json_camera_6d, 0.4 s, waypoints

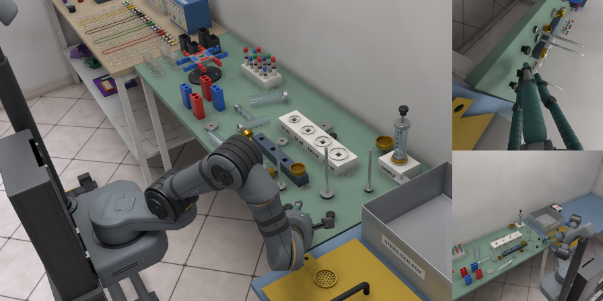R 197 167 1411, 24 -18 95, -85 -52 12, 30. Base. Camera 1069, -13 -79 -60
{"arm": {"position": [0.197, 0.167, 1.411], "rotation": [-0.471, 0.839, 0.274, -0.849, -0.515, 0.118], "gripper": 0.030}, "base": [0.000, 0.000, 0.000]}

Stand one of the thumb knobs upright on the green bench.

{"arm": {"position": [0.198, 0.169, 1.413], "rotation": [-0.466, 0.838, 0.284, -0.851, -0.512, 0.114], "gripper": 0.020}, "base": [0.000, 0.000, 0.000]}
